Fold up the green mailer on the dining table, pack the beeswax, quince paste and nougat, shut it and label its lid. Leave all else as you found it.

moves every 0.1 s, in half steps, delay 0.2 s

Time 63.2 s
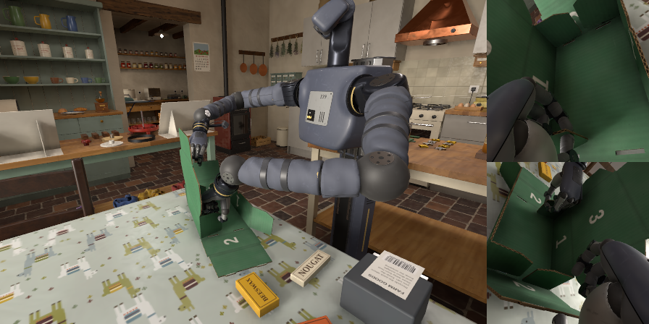C518 R456578481487598482506483402033t516514609i515580610m506544574r490540566l478539560e495521582 L480598414500600502566501425000t515465607i520451607m507455560r490457554l478459551e563543357

R482462526502518509500
R485444519502516507500
R490458508
hold
R497500497500500500500
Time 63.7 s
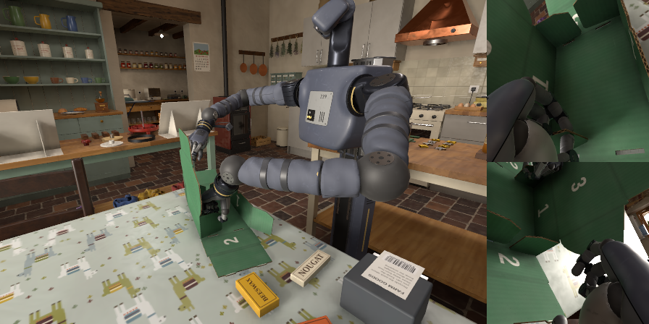C518 R451576492475596486489483402034t516513609i515580610m506544574r490540566l478539560e502518590 L480598414500600502566501425000t515465607i520451607m507455560r490457554l478459551e563543357

hold
hold
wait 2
R497502495
hold
hold
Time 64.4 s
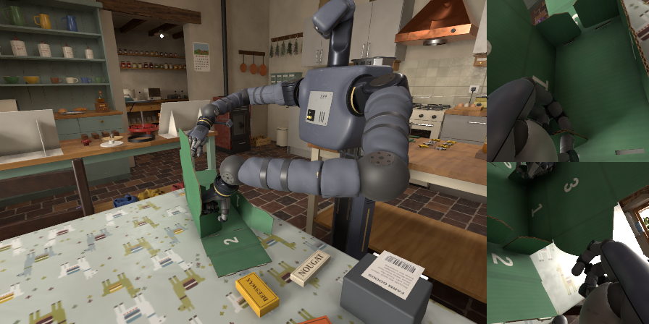C518 R451572493473595487486483402034t516513609i515580610m506544574r490540566l478539560e503517591 L480598414500600502566501425000t515465607i520451607m507455560r490457554l478459551e563543357

hold
Rt500500501i500501502
Rt501496507i500507509m499501511r500499505l501499501
Rt501488513i502516514m498509532r499502525l502496512
Rt501480513i503521512m498538547r496527550l499509537
Rt498479507i505516505m498559539r497558550l493541547
Rt501486501i504506501m499553519r498559530l490563531
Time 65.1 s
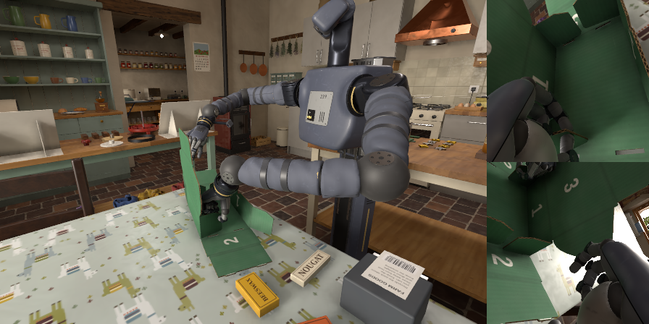C518 R451572492473595487486483402049t517506619i516593622m505546596r490538581l480536567e503517591 L480598414500600502566501425000t515465607i520451607m507455560r490457554l478459551e563543357

Rt499493499i503502500m501526503r500543506l494556507
Rm501511499l498528495
Rr500509498l501511495
Rm500504500l501505497
R498508506497500497500t500504501i500499500m500498500r500498500l501501500
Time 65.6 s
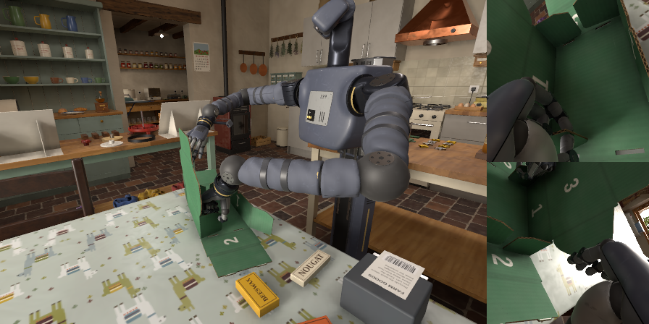C518 R451572492473595487486483402096t516487623i521603625m504604625r487604622l471600605e503517591 L480598414500600502566501425000t515465607i520451607m507455560r490457554l478459551e563543357

R502520523488498492500t500518504i500492502m500493500
R502528538482496489500t500507501i500497500m500495500r500494500l500496502
R501530544482496489500t499504500i500501499m500495500r500495500l500499501
R501530544482496489500t499499499i500499498m500495500r500495500l500494503
R501530542480496488500t500502499r500495500
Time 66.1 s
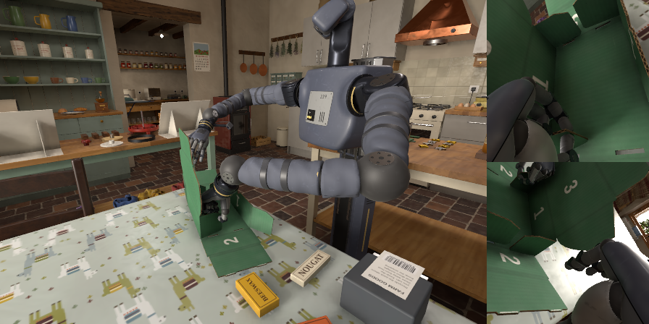C518 R452576498478595477487474404084t515499625i521594627m504601625r487601622l472600604e507518594 L480598414500600501566501425000t515465607i520451607m507455560r490457554l478459551e563543357

R501530542481496487500t500504500i500497498m500495500r500495500l500491504
R501530542481496487500t500504500m500495500r500495500
R502534540482498489500t500505500i500496500m500490500r500495500l500495502
R501540534482500491500t500505500i500495500m500495500r500495500
R502550521485500494500t500504500i500495500m500495500r500495500e508530500
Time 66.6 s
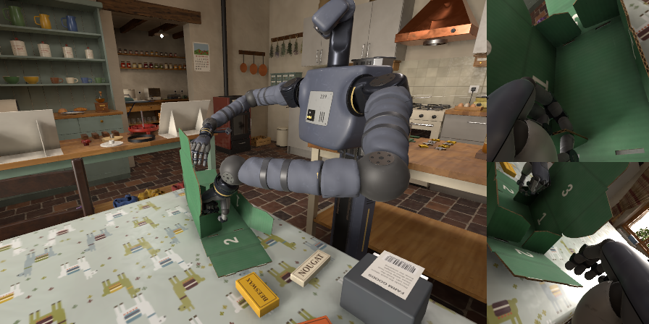C518 R454583510489591460487459410077t515501624i521592625m504593625r487594621l472591609e513520598 L480598414500600502566501425000t515465607i520451607m507455560r490457554l478459551e563543357

R501558504490504499500t500505500i500496500m500497500r500495500l500499500e509548496
R507558483494504500500t500511500i500495500m500496500e506554491
R514546462t500502500i500498500m500499500e503550488
R515518452500498500500t501511500i500493500m500496500e501536490
R513480454500492500500t500497500i500501500m499500500e500520494
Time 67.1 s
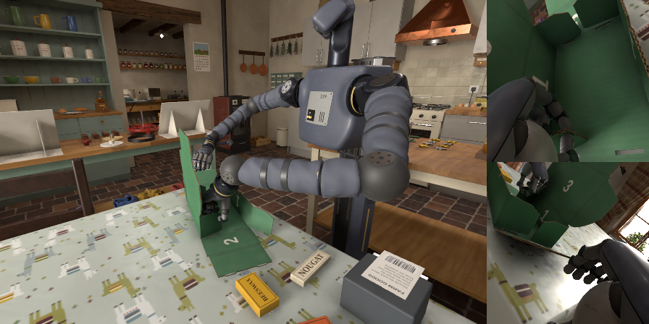C518 R456596511491586451484450415059t515511625i521585625m505585625r487587621l473588609e515529598 L480598414500600502566501425000t515465607i520451607m507455560r490457554l478459551e564543357

R508454456498488499500t500497500e497508495
R507448458498486499500i501505500e495506495
R509448451498480499500i501504500m500501500
R511450437496472499500
R512456425496464499500i500501500
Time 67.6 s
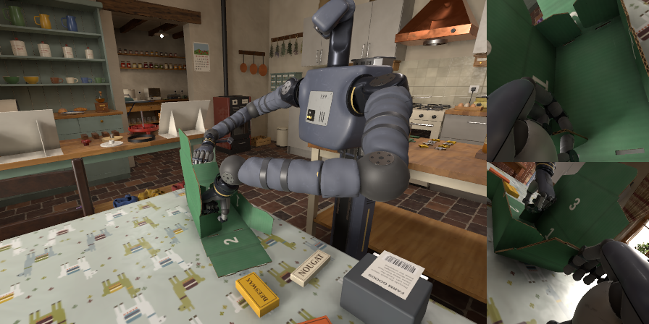C518 R459588500495586449492449415061t515509625i521585626m504585625r487586621l472588609e515534596 L480598414500600502566501425000t515465607i520451607m507455560r490457554l478459551e563543357

R513468423496462499500i500499500
R513480423496464499500
R514492427496468499500m501502500
R514500433496476499500e464526443
R515506438494484498500e473520453
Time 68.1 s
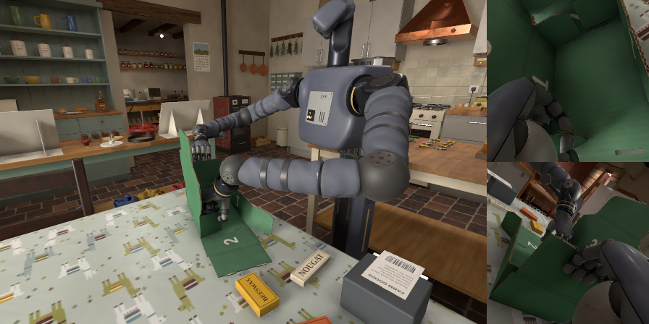C518 R464579481512584447519445418062t515508625i521586626m504585625r487586621l472588609e504542584 L480598414500600502566501425000t515465607i520451607m507455560r490457554l478459551e564543357

R513512445497492497500
R512520456i499502500m499499500
R510528463500500500500i499503500
R508534469i499504500
R507536475i500504500
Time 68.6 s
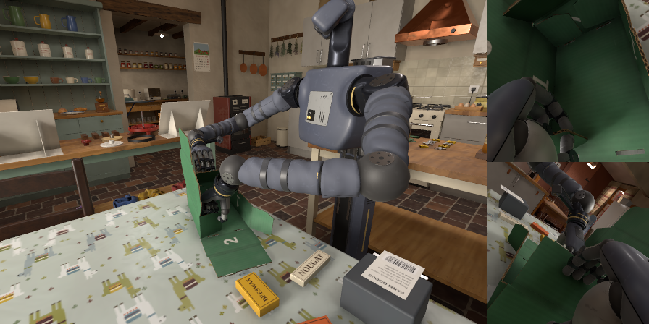C518 R468581467519582446526443422061t515508625i521583625m504586625r487586621l472588609e497548572 L480598414500600502566501425000t515465607i520451607m507455560r490457554l478459551e564543357

R505538481498500499500i500503500
R500538485502500501500t500503500i500498500m500499500r500498500l500498500
R497532487512500503500t500510500i500494500m500498500
R493524488523500506500t501517499i500490500m500495500r500494500l500494500
R493518488528500510500t500508499i500495500m500497500
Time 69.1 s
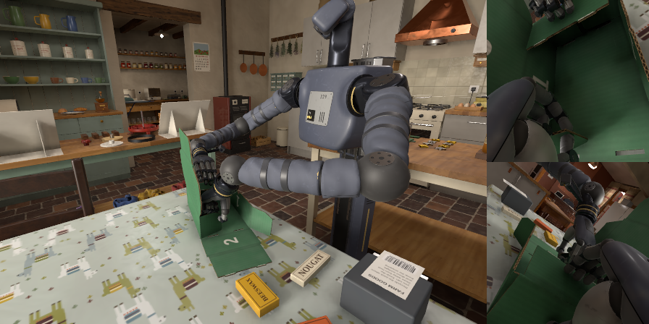C518 R470589462519582445527442423062t515509625i521587625m504585625r487586621l472588609e498553567 L480598414500600502566501425000t515465607i520451607m507455560r490457554l478459551e564543357

R493514488532500511500t499504500m500496500r500494500l500495500e470462488
R493512488536500512500t498501500
R491512489536502512500t498504500i500496500m500495500r500496500l500497500
R491512494534500513500t499505499r500496500l500496500
R489510495530498512500t500506499i500496499r500496500l500496500
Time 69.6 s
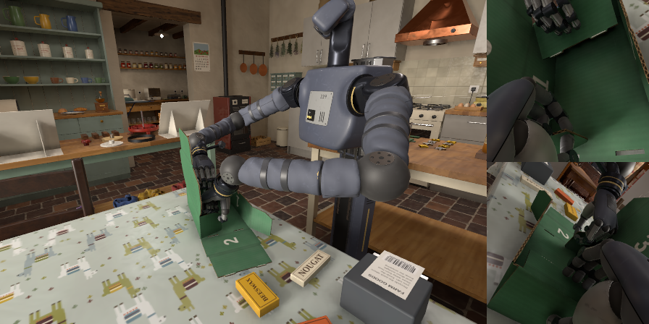C518 R469593461510595471531470410050t515516625i521581625m504581625r487578621l472580609e491546564 L480598414500600502566501425000t515465607i520451607m507455560r490457554l478459551e564543357

R488510497526498509500t500506499i500496499m500496500r500496500l500496500
R488510497523496508500i500496500m500496500r500496500l500496500
R490512497519494507500r500499500
R490512499514494504500t500504500i500497500m500496500r500499500l500497500
R493512502508494502500t500504500i500497500r500499500
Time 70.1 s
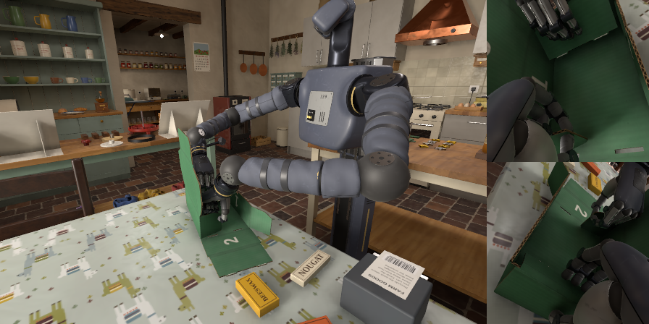C518 R466596462501600495535495407039t515521624i521575625m504576625r487573621l472574609e485540557 L480599414500600502566501425000t515465607i520451607m507455560r490457554l478459551e563543357

R493512504502494501500t500504500i500497500r500499500l500498500
R495512505500494500500t500504500i500496500m500497500l500497500
R495510505m500497500r500499500
R495508505502496501500t500503500i500496500m500497500l500497500
R493508504502496501500t500503500i500496500m500497500l500497500
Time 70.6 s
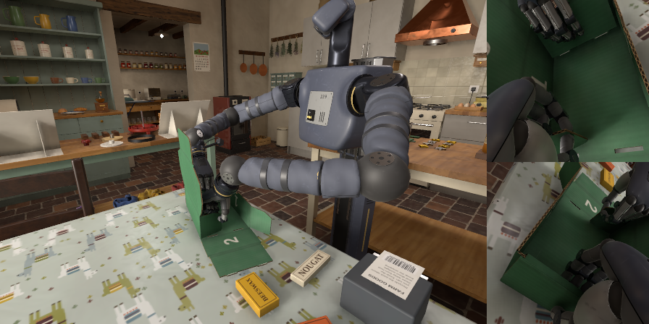C518 R465598463500600500540500408031t515526624i521572625m504572625r487572621l472571609e484539555 L480599414500600502566501425000t515465607i520451607m507455560r490457554l478459551e563543357

R495506503t500503499i500495499m500497499
R495506503t500504499i500495499m500496500r500499500l500497500
R493504502t500504499i500495499m500496500
R492504500501500498500t500504499i500495499m500496500
Rt500505499i500494499m500496499r500499500
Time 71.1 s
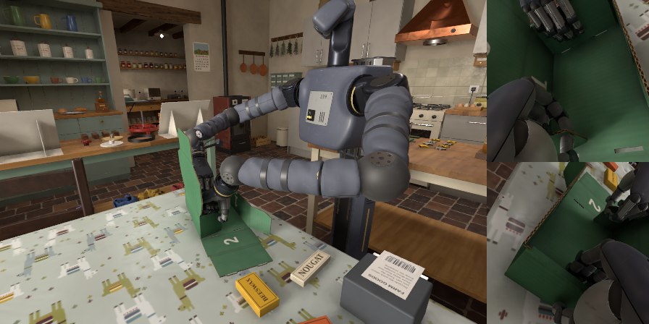C518 R465599464499600500542500409024t516531623i521569625m504569625r488571621l472567609e484540555 L480599414500600502566501425000t515465607i520451607m507455560r490457554l478459551e563543357

Rt500505499i500493499m500496499l501499500
Rt500506499i500492499m500495499r500499500
Rt501507498i500491498r500499500l500499500
Rt501509498i500490498m500494499r500498500l500498500
Rt501510497m500493498
Rt501511497i499489498r500498500
Rt501512496i499489497r500498500
Rt501513496i499488497
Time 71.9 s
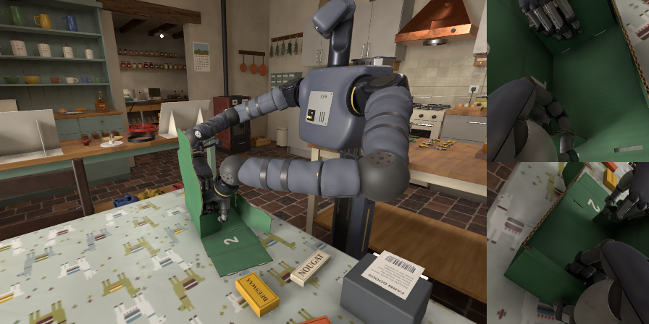C518 R464599464500600500542500409019t516534623i521568626m504568626r488568621l473563609e484540555 L480599414500600502566501425000t515465607i520451607m507455560r490457554l478459551e563543357

Rt501514495m501493498r500498499
R496504501t502515495r500497499
Rt502516494i500487496m501492497
Rt502517493i500486496r500498500
Rt502520492i500484495m500490497l500499500
hold
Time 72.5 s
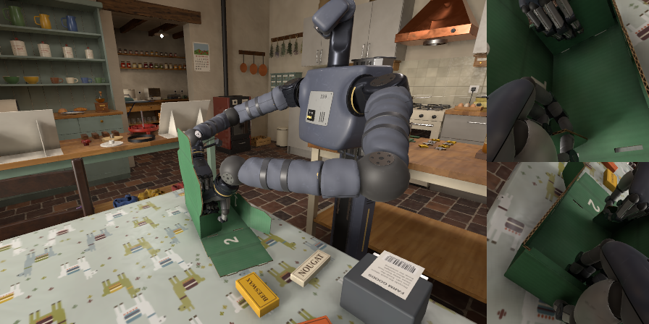C518 R465599464500600500542500409019t516534623i521568625m504567625r487566621l473563609e484540555 L480599414500600502566501425000t515465607i520451607m507455560r490457554l478459551e563543357

Rt502521492i499484495r500498500
Rt502522491i499484495m500491497r500498500l500499500
Rt502523490i499484495r500497499
Rt503524490i500484495m500491497l500499500
Rt503524489i500484495r500497499
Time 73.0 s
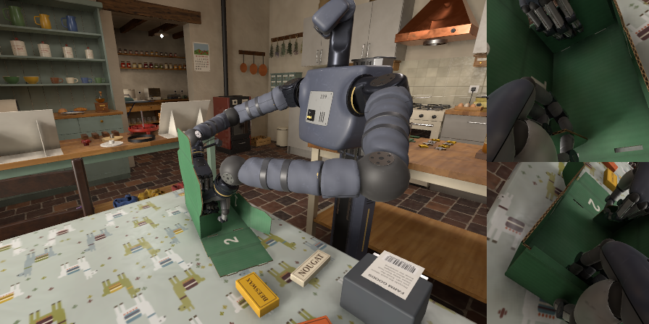C518 R464599464500600500542500409014t515536622i521565625m504565625r487565621l472562609e484540555 L480599414500600502566501425000t515465607i520451607m507455560r490457554l478459551e563543357

Rt503525489i500484495m501492498l500499500
Rt503526488i499484495m501492498l500498500
Rt503526488i499485495r500499500
Rt503526487i499484494m500493498r500499500l500497500
Rt504528486i499483493m500492497r500498500
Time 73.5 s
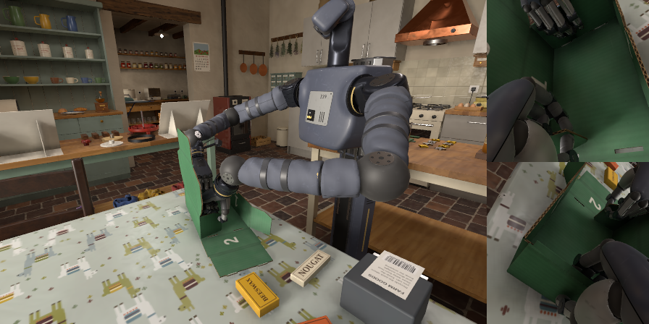C518 R464599465500600500542500409004t516540621i521559624m504559624r487561620l472561609e485540555 L480599414500600502566501425000t515465607i520451607m507455560r490457554l478459551e564543357

Rt504529485i499482493m500491497l500498500 Lt504485491i503511491m500500502
Rt504530484r500498500l501498499 L501518496t502493496i501506496m500500501r500500501
Rt504531483i498481492m501491496l501497499 L499508498t500501500i500500501r500500501
Rt504532482m501491496r501498500 L497504497t500502500i500498501r500500501
Rt504533481i498480491r501497499l500499500 Lt500503500i498497501r500501500
Lt500504500i499496500r500500499
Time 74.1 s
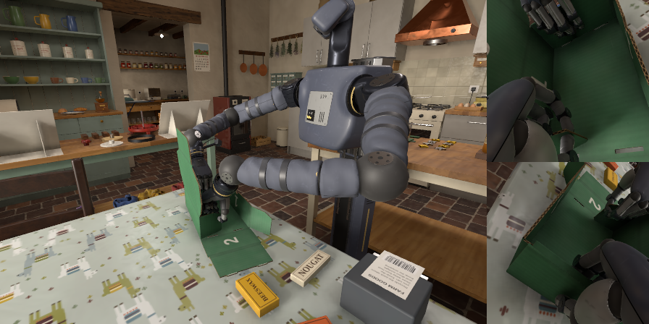C518 R464599465500600500542500409003t516540622i520559625m504559625r487559620l472558609e484540555 L480598413502600502566500425000t515466607i520451608m507454560r490457554l478459551e563543357

Lt501508501i498488500m500500502r500502502l500501502
Lt501511501i498487500m500502508r500502507l500501504
Lt502509500m500503509r500502506l501502507
Lt502506499m499502508r500501510l501500504
Lt501501499i499496500m499500506r500501509l501500502
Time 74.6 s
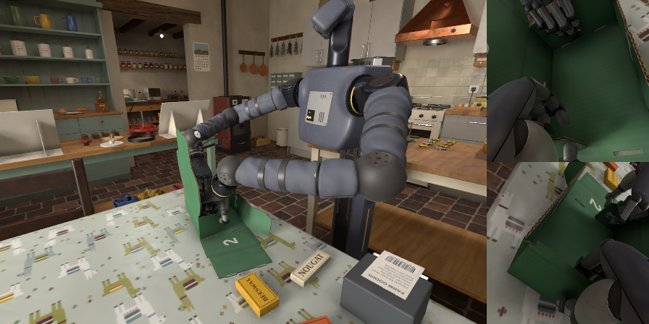C518 R464599464500600500542500409003t515540622i517559624m504559625r488559620l472558609e484540555 L480598413503600503566500425012t515474608i518440608m507455563r490458556l478459552e563543358

Lt500501499i499495500r500501509l500500502
L502502501t500501499m500499503r499500507
L506488502i500497499r500500503
L510472503r500500499l501500502
L515448506t500499500r500500498
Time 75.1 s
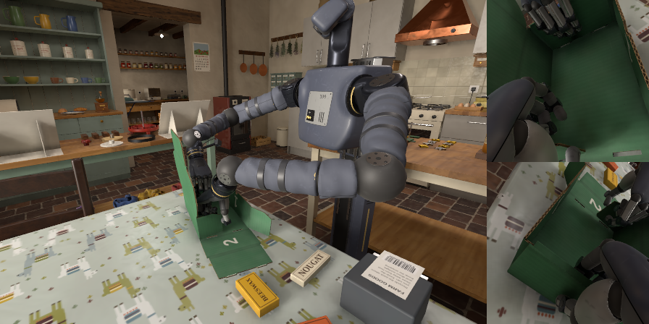C518 R464599464500600500542500409003t515541622i517559624m504559625r488559620l472558609e484540555 L480598414504600503566500425022t517481606i517431608m506457573r490460569l478460558e563543358

L522426510t500498500r500500497
L521434522501490502500t500496500
L517462544504476507500t500496500l500501500
L513482559507468512500i500503500r500500499
L511488565507466512500t500493498i501508497m500500498r500500497l500500498
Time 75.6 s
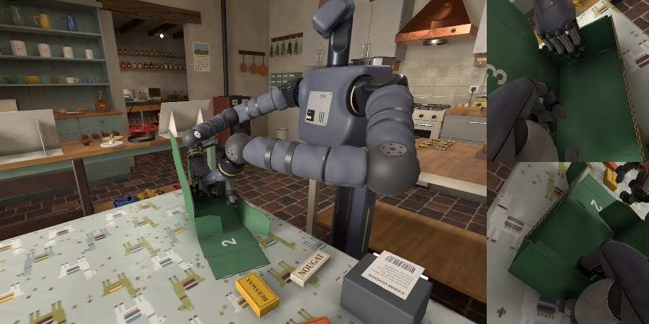C518 R464599464500600500542500409003t515541622i517559624m504559625r488559620l472557609e484540555 L484584417502600504570501429020t517478606i517430607m506456574r490460566l479460559e565538354

Ri503479490m500491496r500498499l500498499 L511488565507464512500t500499500i500502500m500500501r500500499l500499500
L511488565507464512500t501494498i501505498m500500498r500500498l500499499
L512488563507464512500t500501501i499496502m500500501r500500502l500500501
L512488563509464513500m500500501e482546535
L512488563509464513500
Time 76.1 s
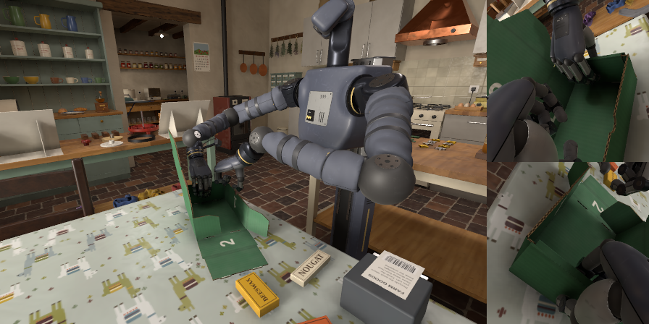C518 R464599464500600500542500409003t515541622i516559624m504559625r488558620l472556609e484540555 L487581434488599509588514455011t517472605i518435606m506456573r490460564l479460558e566544356

R500502500 L512488563507464512500t500501501i500499501
L509486565505464512500
L509486565507464514500i500501500
L510488555505470512500
Rt505532482i503478490 L508492539504478509500
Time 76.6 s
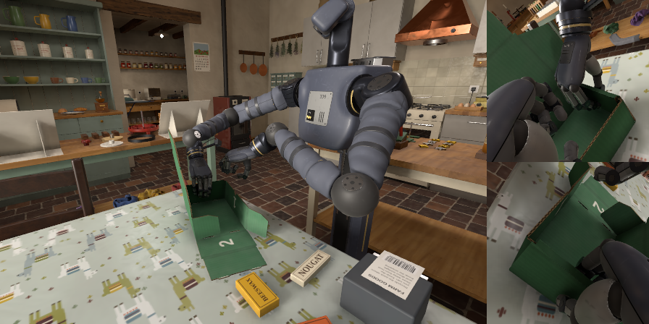C518 R464599464500600500542500409003t515541622i516559624m504559625r488558620l472556609e484540555 L490577452474596510595527487015t517474607i517432608m506457574r490460566l479461559e559558370

L504496524503486505500
Ri501479491
Ri496484494m500492497
hold
Rt501532482i500479491l501500500
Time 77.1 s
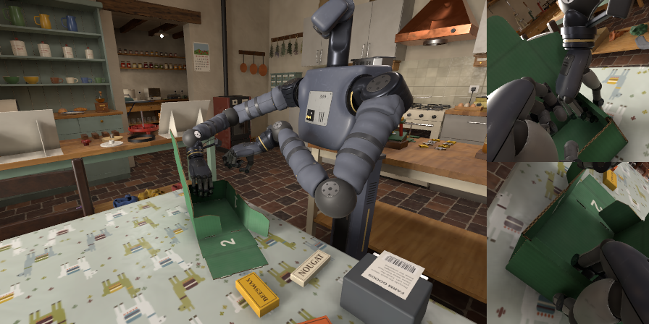C518 R464599464500600500542500409003t519541622i522559625m504558625r488558620l472556608e484540555 L491575459467594508595532502015t517474607i517432608m506457574r490460566l479461559e554566383

hold
Rt500531482i497481492m501491496
Ri492485494 L501496502
L503494503
Ri495482492l502499500
